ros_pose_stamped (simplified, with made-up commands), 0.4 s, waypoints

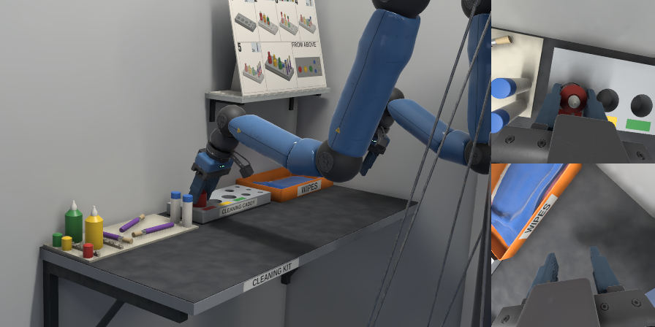R 428 -274 97, 42 0 -91, -52 -82 -24, 50. L 604 181 59, 42 1 -91, 3 -100 0, 36. Base. Camera -567 1476 517, 61 -77 -21, -78 -63 5
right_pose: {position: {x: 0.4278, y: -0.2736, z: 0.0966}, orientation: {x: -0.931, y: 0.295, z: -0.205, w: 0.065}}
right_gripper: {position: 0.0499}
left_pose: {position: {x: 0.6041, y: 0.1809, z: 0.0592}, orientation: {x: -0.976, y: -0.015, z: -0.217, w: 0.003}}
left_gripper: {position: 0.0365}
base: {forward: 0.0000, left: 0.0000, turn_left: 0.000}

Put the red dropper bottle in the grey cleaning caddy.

right_pose: {position: {x: 0.4278, y: -0.2736, z: 0.0968}, orientation: {x: -0.931, y: 0.295, z: -0.205, w: 0.065}}
left_pose: {position: {x: 0.6042, y: 0.1810, z: 0.0588}, orientation: {x: -0.977, y: -0.015, z: -0.214, w: 0.003}}
left_gripper: {position: 0.0505}
base: {forward: -0.0003, left: 0.0004, turn_left: 0.000}
